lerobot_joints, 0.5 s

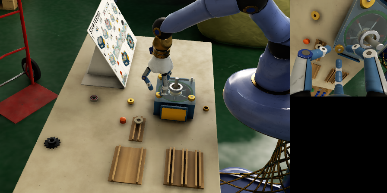R joints -61 44 -55 112 48 51 152, 463 140 122, -1 0 -100, -99 -14 1, 40, tips 0 -29 145, 25 14 146, -23 14 146. Torso joints 591. Base. Camera 187 1270 980, 22 -76 -61, -95 -31 4
{"j1.pos": -61.3, "j2.pos": 43.9, "j3.pos": -55.5, "j4.pos": 111.8, "j5.pos": 47.6, "j6.pos": 51.3, "j7.pos": 152.4, "grip.pos": 28, "thumb_x.pos": 0.0, "thumb_y.pos": -29.2, "thumb_z.pos": 145.5, "index_x.pos": 25.1, "index_y.pos": 13.6, "index_z.pos": 145.7, "middle_x.pos": -22.6, "middle_y.pos": 13.6, "middle_z.pos": 145.7, "t1.pos": 590.5, "forward.pos": 0.0, "left.pos": 0.0, "turn_left.pos": 0.0}

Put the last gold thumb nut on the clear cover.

{"j1.pos": -43.0, "j2.pos": 48.4, "j3.pos": -40.4, "j4.pos": 95.1, "j5.pos": 38.3, "j6.pos": 51.7, "j7.pos": 106.6, "grip.pos": 31, "thumb_x.pos": 0.0, "thumb_y.pos": -29.9, "thumb_z.pos": 146.4, "index_x.pos": 25.8, "index_y.pos": 15.3, "index_z.pos": 146.8, "middle_x.pos": -25.2, "middle_y.pos": 14.8, "middle_z.pos": 146.3, "t1.pos": 590.5, "forward.pos": 0.0, "left.pos": 0.0, "turn_left.pos": 0.0}
